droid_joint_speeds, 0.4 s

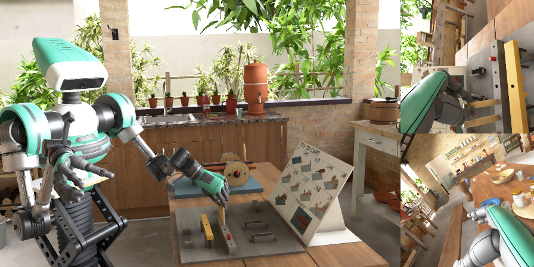R joints 16 7 9 137 -12 -75 86, 523 -327 351, 91 23 -34, 27 -96 8, 96, tips 15 -12 123, 21 106 124, 4 106 125, -13 107 122, -28 104 102. L joints 36 16 -35 100 -11 -90 8, 567 174 120, 10 55 -83, -98 17 -1, 0, tips 15 -35 125, 16 -56 126, 7 -44 68, -9 -40 60, -21 -40 55. Torso joints 286. Base. Camera 1150 -837 603, -54 82 -19, 84 54 -4

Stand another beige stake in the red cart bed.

[0.00, 0.00, 0.00, 0.00, 0.00, 0.00, 0.00, 0.00, 0.000, 0.000, 0.000, 0.000, 0.000, 0.000, 0.000, 0.000, 0.000, 0.000, 0.000, 0.000, 0.000, 0.000, 0.000, 0.11, 0.00, 0.06, 0.07, 0.07, -0.14, -0.11, 1.00, 0.000, 0.000, 0.000, 0.000, 0.000, 0.000, 0.000, 0.000, -0.007, 0.000, -0.001, -0.003, -0.001, -0.002, -0.006, 0.000, 0.000, 0.000, 0.000]
